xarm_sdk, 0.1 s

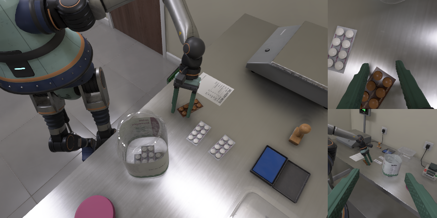R 258 -63 415, 17 94 -28, 98 -17 5, 80. L 284 542 25, 43 -21 -88, -42 -91 0, 46. Camera 694 478 665, -56 0 -83, 7 100 -4
right.set_servo_cartesian([257.8, -62.6, 414.9, 169.7, -73.6, 90.3])
right.set_gripper_position(850)
left.set_servo_cartesian([283.8, 541.9, 24.9, 179.7, -28.4, -24.9])
left.set_gripper_position(489)

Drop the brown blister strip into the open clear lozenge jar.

left.set_servo_cartesian([282.2, 543.2, 39.2, 179.7, -28.4, -24.9])
left.set_gripper_position(695)
